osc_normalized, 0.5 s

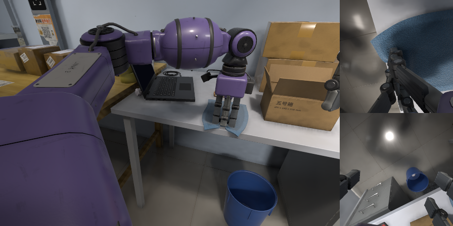R 554 102 216, 0 0 -100, 0 100 0, 128. L 611 437 21, 0 0 -100, 71 70 0, 0. Camera 243 82 325, 37 79 -50, 91 -42 0

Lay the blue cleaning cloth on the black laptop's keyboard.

[0.000, 0.000, 0.000, 0.000, 0.000, 0.000, -1.00, 0.010, 0.008, 0.207, 0.013, -0.006, 0.000, 1.00]
